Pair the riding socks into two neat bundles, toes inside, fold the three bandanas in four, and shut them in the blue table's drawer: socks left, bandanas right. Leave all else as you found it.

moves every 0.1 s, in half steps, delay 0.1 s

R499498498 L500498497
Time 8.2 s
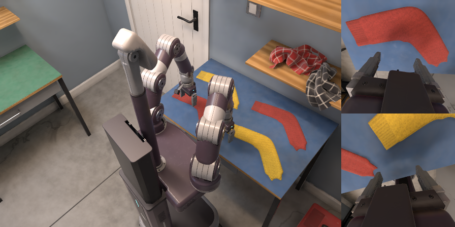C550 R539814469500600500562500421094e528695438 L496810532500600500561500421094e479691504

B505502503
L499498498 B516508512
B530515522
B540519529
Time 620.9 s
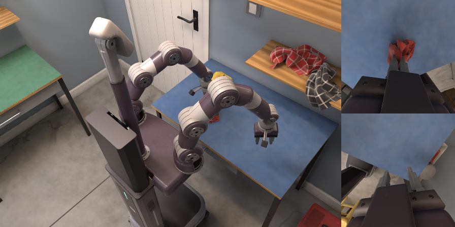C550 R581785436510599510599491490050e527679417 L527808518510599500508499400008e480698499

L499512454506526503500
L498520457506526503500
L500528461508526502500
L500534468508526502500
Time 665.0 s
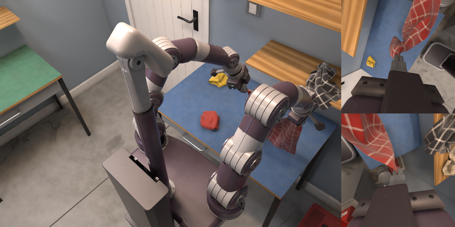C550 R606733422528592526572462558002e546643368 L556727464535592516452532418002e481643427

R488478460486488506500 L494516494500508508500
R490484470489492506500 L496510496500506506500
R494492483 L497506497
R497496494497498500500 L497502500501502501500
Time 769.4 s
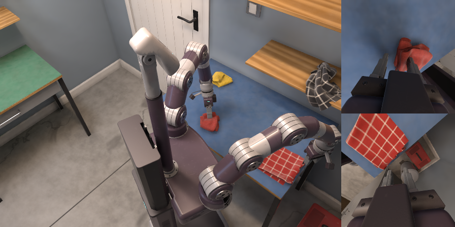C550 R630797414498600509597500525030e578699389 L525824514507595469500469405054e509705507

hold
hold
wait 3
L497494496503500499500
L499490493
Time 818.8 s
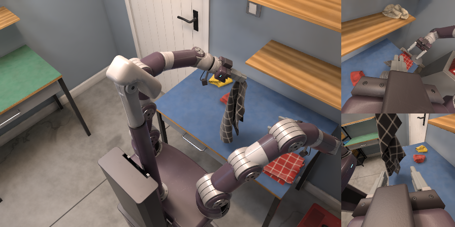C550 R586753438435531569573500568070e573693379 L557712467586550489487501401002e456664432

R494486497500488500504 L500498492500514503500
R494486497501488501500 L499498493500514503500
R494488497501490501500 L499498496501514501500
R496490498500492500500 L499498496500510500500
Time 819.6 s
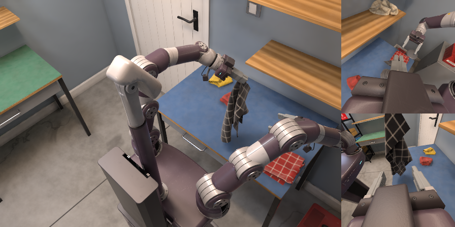C550 R586750437427531561564500577074e574695381 L557712465582553477473500404002e459665435

R497498500500500500497 L497498500
hold
hold
hold
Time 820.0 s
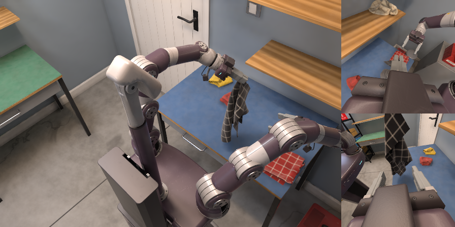C550 R586749437427531561564500577075e574695381 L557712465582553476472500404002e459665435

hold
hold
hold
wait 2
R496500498500500500496
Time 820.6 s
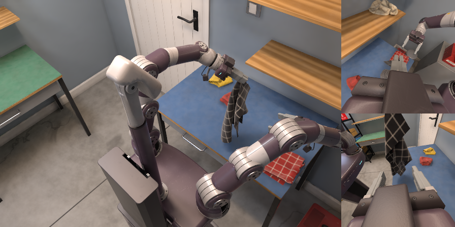C550 R586749437427531561564500577075e574695381 L557712465582553477472500404002e459665435

R484506503
R471512510501500499492
R457520515503500500500
R448528517501502501492
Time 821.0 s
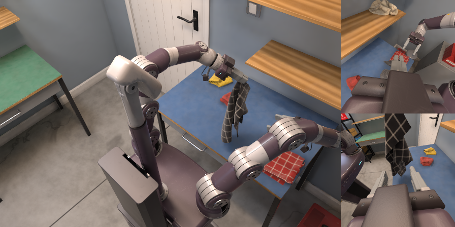C550 R582752438427530561564500577063e572694382 L558712465582553477472500404002e459665435

R444530519
R444530519501502501494
R448526517
R455522513500500500497
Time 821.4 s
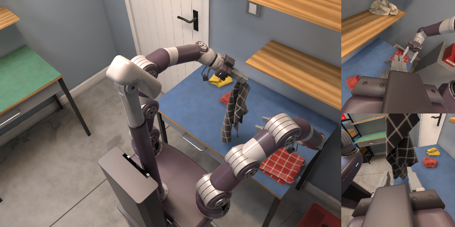C550 R570759443427528563565500576049e569692385 L557712465582553476472500404002e459665435

R466516510500500500500
R477512507
R487506504
R494500500
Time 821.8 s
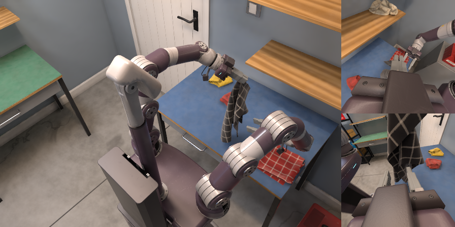C550 R564762445427528563565500576046e568693387 L557712465582553476472500404002e459665435

hold
hold
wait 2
R491502505500500500503
R484504512500500500497
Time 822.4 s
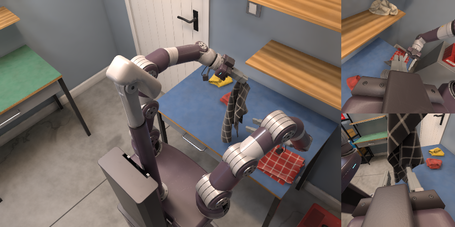C550 R563762445427528563565500576046e568692388 L557712465582553477472500404002e459665435

R476506519
R471508524500502500497
R469510525
R471508524
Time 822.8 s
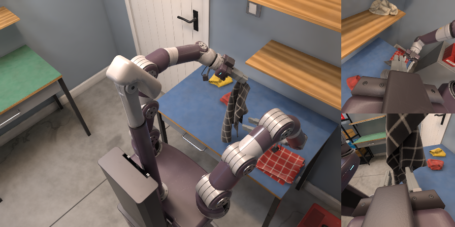C550 R558764450428528563566500575040e566693391 L557712465582553477472500404002e459665435

R471508521
R474508519
R481504515501500501500
R488502508500500500503
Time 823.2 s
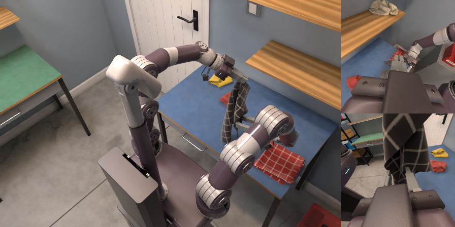C550 R552766454428528563566500575040e564693395 L557712465582553477472500404002e459665435

R493500504500500500500
R496500501500500500495
hold
R499498499500500500486
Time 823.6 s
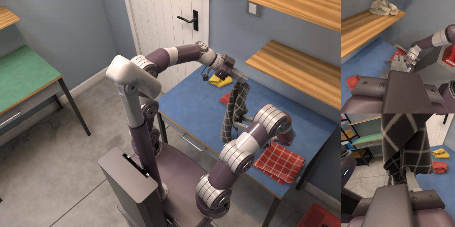C550 R551767455428527563566500575038e564694395 L557712465582553476472500404002e459665435

hold
R499498499500500500486
hold
R499498499500500500495
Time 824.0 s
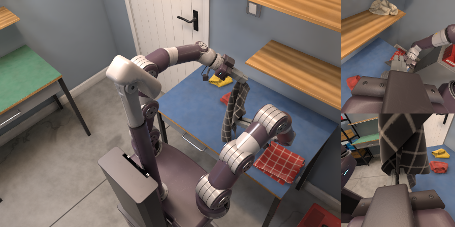C550 R551767455427527563566500575010e564694395 L557712465582553476472500404002e459665435

R499498499500500500495
hold
hold
hold
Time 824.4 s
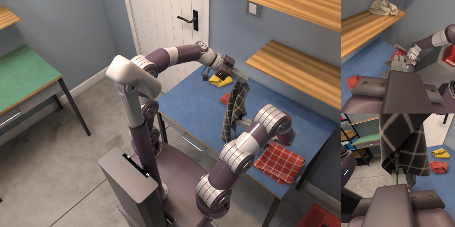C550 R551767455427527563566500575006e564694395 L557712465582553476472500404002e459665435

R499498499500500500490
hold
hold
hold
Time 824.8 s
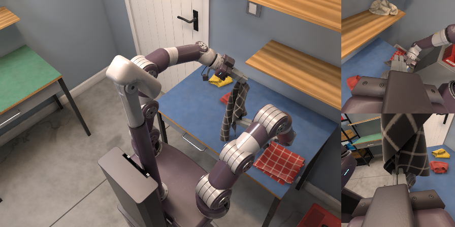C550 R552767455427527563566500575006e564694395 L557712465582553476472500404002e459665435

hold
hold
hold
hold
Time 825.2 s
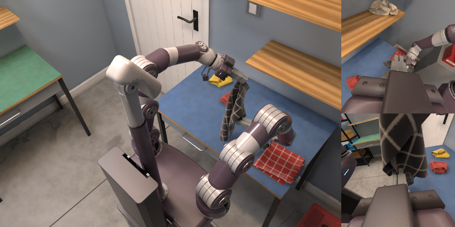C550 R551767455427527563566500575006e564694395 L557712465582553476472500404002e459665435

hold
hold
hold
hold
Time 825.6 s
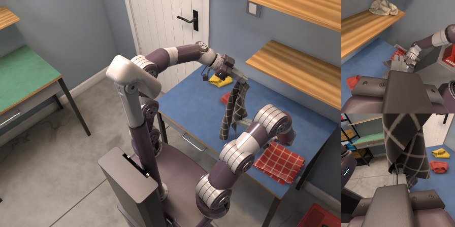C550 R551767455427527563566500575006e564694395 L557712465582553476472500404002e459665435

hold
hold
hold
hold
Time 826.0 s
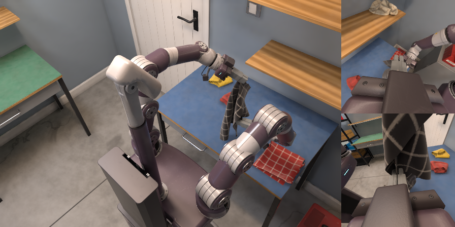C550 R551767455427527563566500575006e564694395 L557712465582553476472500404002e459665435

hold
hold
hold
hold
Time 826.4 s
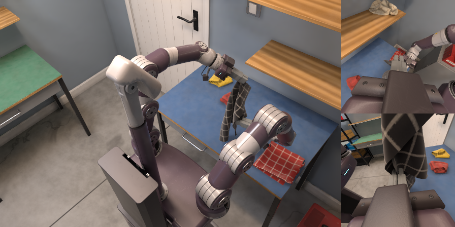C550 R551767455427527563566500575006e564694395 L557712465582553476472500404002e459665435

hold
hold
hold
hold
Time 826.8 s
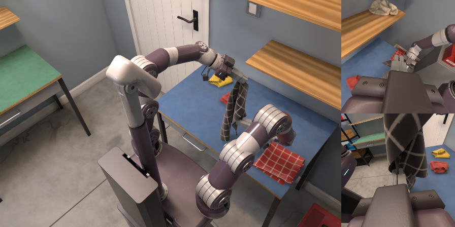C550 R551767455427527563566500575006e564694395 L557712465582553476472500404002e459665435

hold
hold
hold
hold
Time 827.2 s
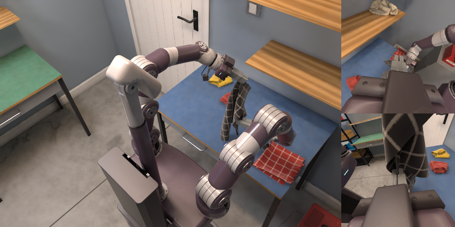C550 R551767455427527563566500575006e564694395 L557712465582553476472500404002e459665435

hold
hold
hold
hold
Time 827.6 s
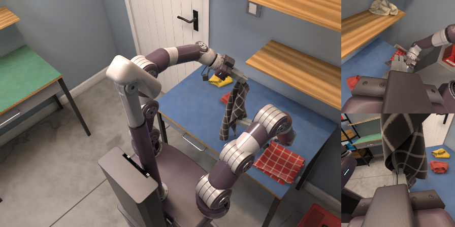C550 R552767455427527563566500575006e564694395 L557712465582553476472500404002e459665435

hold
hold
hold
R510494491
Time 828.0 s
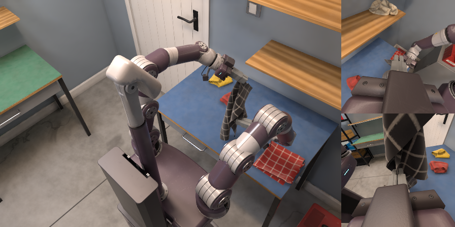C550 R552767455427527563566500575006e564694395 L557712465582553476472500404002e459665435

R525488480
R538482468
R546476461501500499500
R546470461
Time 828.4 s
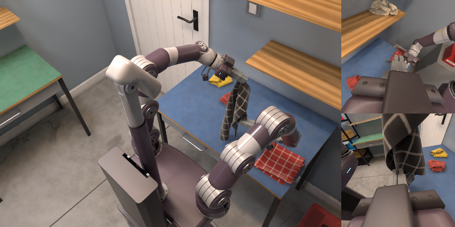C550 R558764450428527563566500575006e566692390 L557712465582553476472500404002e459665435

R543468464499500499500
R540466469499504499500
R538462474497508497500
R535458473494510497500
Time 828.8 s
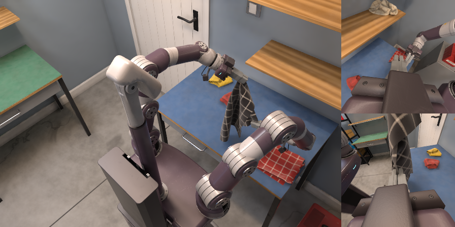C550 R568757443430529565568500574006e567689383 L557712465582553476472500404002e459665435

R535454473496510496500
R535450476496510496500
R534448478496510496500
R532444479496510496500
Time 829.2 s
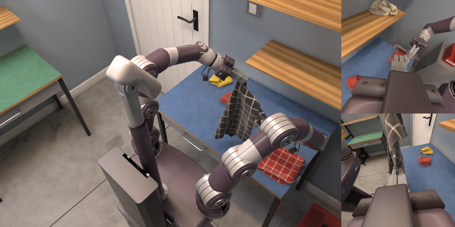C550 R575749438435533569573500569006e565685378 L557712465582553476472500404002e459665435

R529440479497510497500
R526436481497510497500
R523434484496510496500
R520436487496508496500
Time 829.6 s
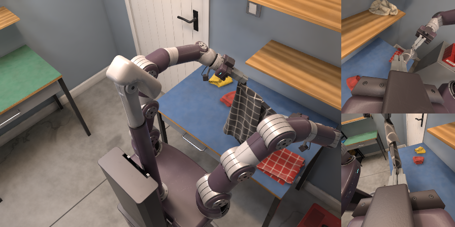C550 R583734434443538573579500562006e558678372 L558712465582553476472500404002e459665435

R516442488497508497500
R512452492499506499500
R507466493500504500500
R504482496500502500500 L494498503501500501500
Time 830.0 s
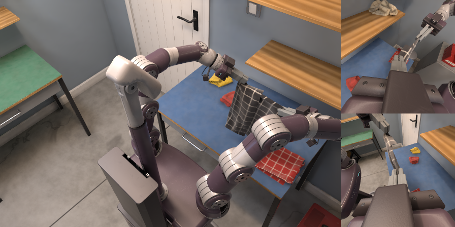C550 R587723432447541575582500558006e555676370 L558712465582552476472500404002e459665436

hold
hold
hold
hold
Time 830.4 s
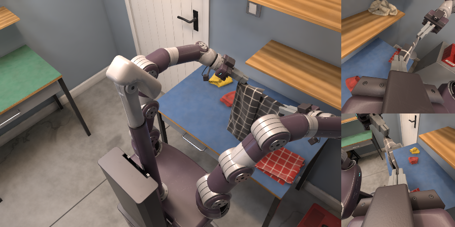C550 R587722432448541575582500557006e555676370 L558712465582552476472500404002e459665436

hold
hold
hold
hold
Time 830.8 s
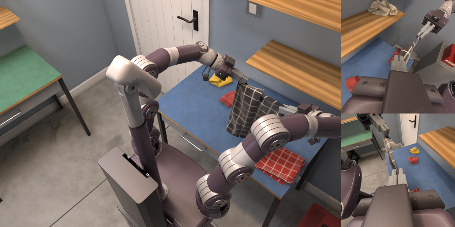C550 R587722432448541575582500557006e555676370 L558712465582552476472500404002e459665436

hold
hold
hold
hold
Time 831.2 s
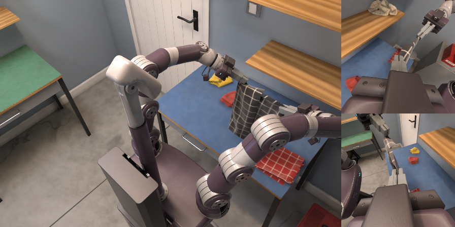C550 R587722432448541575582500557006e555676370 L558712465582552476472500404002e459665436

hold
hold
hold
hold
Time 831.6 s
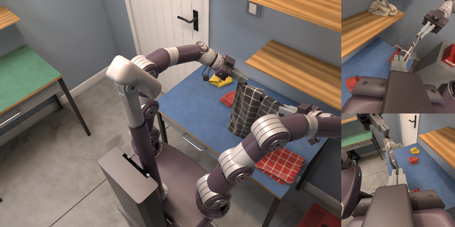C550 R587722432448541575582500557006e555676370 L558712465582552476472500404002e459665436

hold
hold
hold
hold
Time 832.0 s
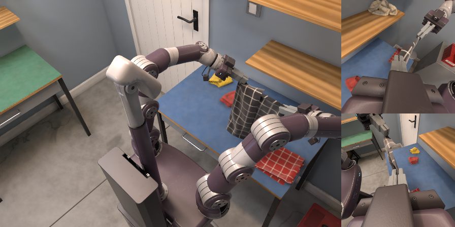C550 R587722432448541575582500557006e555676370 L558712465582552476472500404002e459665436

hold
hold
hold
hold
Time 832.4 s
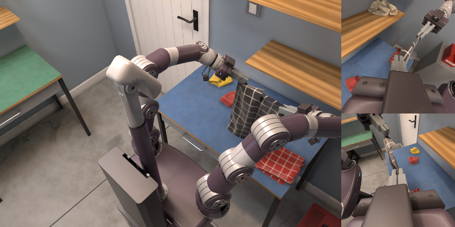C550 R587722432448541575582500557006e555676370 L558712465582552476472500404002e459665436

hold
hold
hold
hold
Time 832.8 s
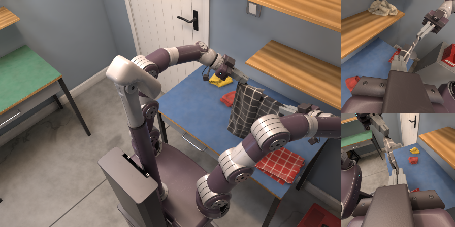C550 R587722432448541575582500557006e555676370 L558712465582552476472500404002e459665436

R499496496 L494496503
R499486496e501490499 L494488503e500488500
R500472497e501474499 L494474503e500472500
R500460497e503462500 L494458503e499460499
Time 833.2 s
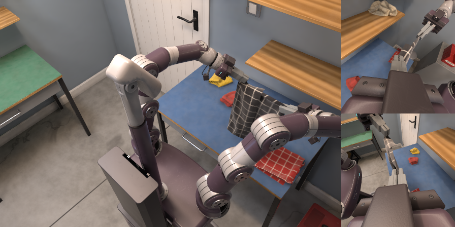C550 R587719432448541575582500557006e555673370 L558709465582552476472500404002e459662436

R500450497e501458499 L494448503e497458497
R500446497e500458497 L493446501e497458497
R500454497e501460499 L493452501e499458499
R499456496e501460499 L494456503e500458500
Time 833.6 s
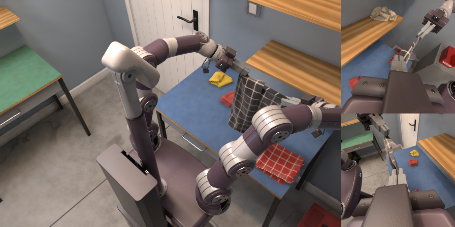C550 R587708432448541575582500557006e554664370 L558698465582552476472500404002e459653435

R500460497e501460499 L494460503e500458500
R502458496e504460499 L494458503e500458500
R502458496e504458499 L494456503e500458500
R500460497e503458500 L494458503e500458500
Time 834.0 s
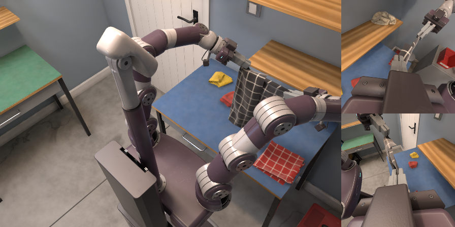C550 R587699432448541575582500557006e554654370 L558689465582552476472500404002e459644435

R500466497e504462499 L494466503e500458500
R499478496e506472500 L493478501e501468501
R499492496 L493492501
hold
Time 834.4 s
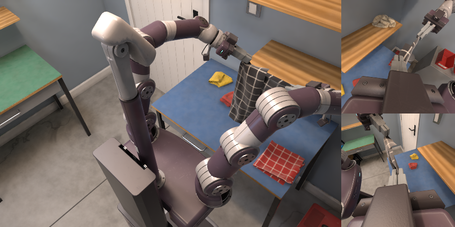C550 R587694432448541575582500557006e555648370 L558684465582552476472500404002e459638436

hold
hold
hold
hold
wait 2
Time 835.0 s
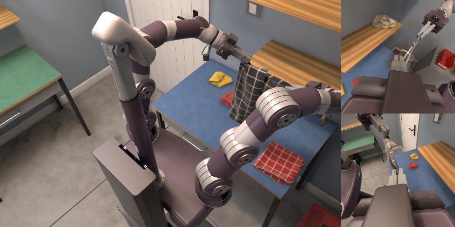C550 R587694432448541575582500557006e555648370 L558685465582552476472500404002e459638436

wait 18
L497498500500500500500
hold
hold
hold
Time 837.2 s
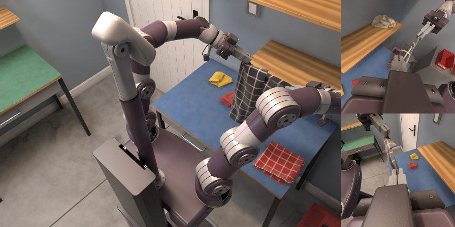C550 R587694432448541575582500557006e555648370 L558685465582552475472499404002e460638436

R497498500 L491498502501500501514
R494494505 L490496504501500501522
R488492511
R485490516 L496496501503498500512
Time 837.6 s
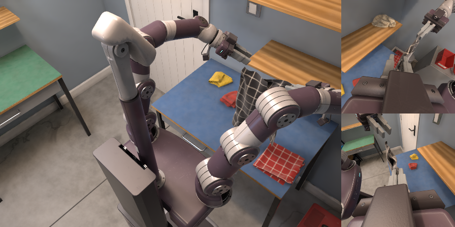C550 R586693433448541575582500557006e554648370 L557684465582552476472499404024e459638436

R482488519501502501500 L497494500
R479488522 L493492501500494500505
R478488526 L474484513500486500500
R475486528 L455478525501480501504
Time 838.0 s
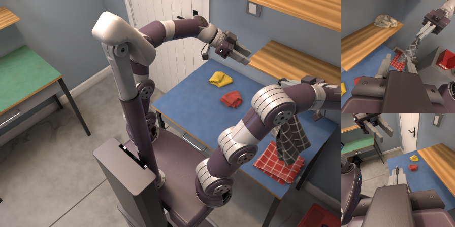C550 R583692437448540576582500557006e552647371 L557683466582553479476500403041e458638435

R472486528 L443478533501476501500
R470488527 L442484537501474501500
R473490524500504500500 L447494537500474500500
R478492523500506500500 L454502536500474500500
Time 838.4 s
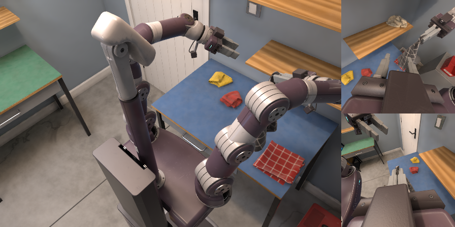C550 R577689444449540576583500556006e547645373 L544679474585553497496501400045e448637426

R479492522500506500500 L457510536500474503500
R481492520500508500500 L457516536500474503500
R479494519500508500500 L457522536500474500500
R481492517500508500500 L457528536500474500500
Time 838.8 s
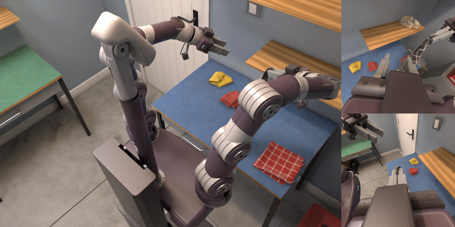C550 R573688449453540578586500551006e542643373 L535683482584553513515500401045e445637422

R481494517500508500500 L459534535501474501500
R481494517500508500500 L460540533501472501500
R482494516500508500500 L459546535501472501500
R484494515501508499500 L461552535501474501500
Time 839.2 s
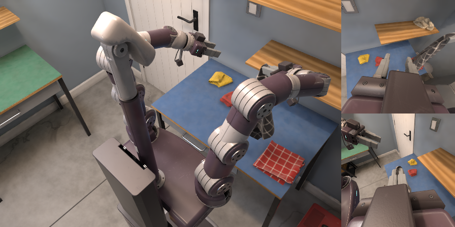C550 R569687453458540581589500546006e538641373 L527691490580553529534501406045e443637419

R487498512500506500500 L464556532500476500500
R488498511500506500500 L469554528499478501500
R493498507 L475544523500482503500
R494498503500504500500 L482532513501488501500
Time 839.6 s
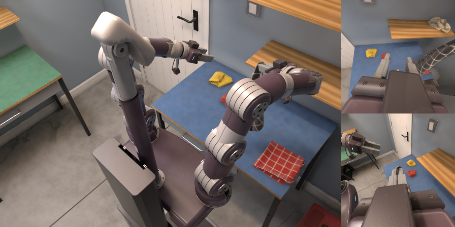C550 R567687456461540583591500542006e535640372 L520702496574553541548500412045e445637422

R496498501 L490516504
hold
hold
hold
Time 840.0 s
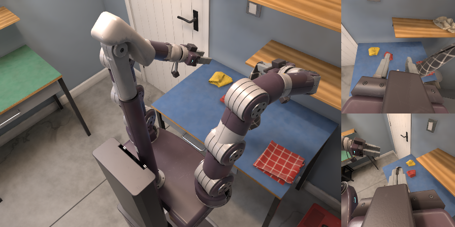C550 R566687456462540583591500542006e535640372 L519704497573553543550501413045e446637422

hold
hold
R500498497 L501498499
hold
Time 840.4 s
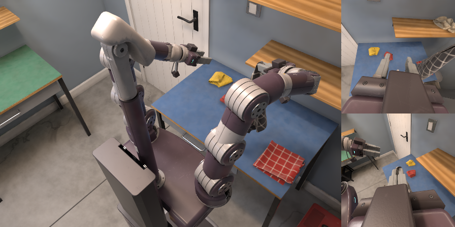C550 R567687456462540583591500542006e535640372 L519704497573553543550501413045e446637422

hold
hold
hold
hold
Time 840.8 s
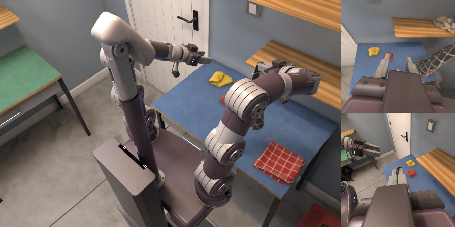C550 R567687456462540583591500542006e535640372 L520704497573553543550501413045e446637422

hold
hold
hold
hold
